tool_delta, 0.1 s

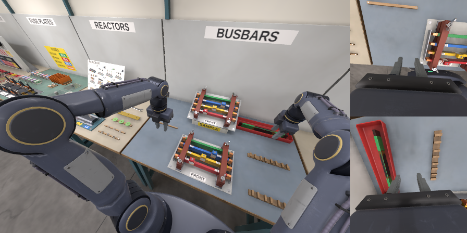R 527 489 386, 5 99 12, -39 13 -91, 45. L -68 445 387, 0 100 0, 92 0 -40, 33. Base. Camera 617, 0 69 72, 100 0 0

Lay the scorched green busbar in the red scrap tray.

R500555476492500500500 L500500500500500500500 B500500500
